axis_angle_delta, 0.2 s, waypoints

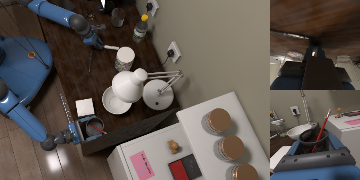R 744 -223 73, 71 70 -5, 70 -71 0, 81. L 560 196 18, 47 16 -87, -34 94 0, 19. Camera 820 -470 1384, 1 35 -94, 91 39 16

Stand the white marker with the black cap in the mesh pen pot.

right position: 0.0 0.0 -0.1; rotation: -0.19 0.96 -0.19 0.4; gripper: 7.4
left position: 0.1 0.0 0.0; rotation: 0.54 -0.28 -0.79 0.2; gripper: 0.0
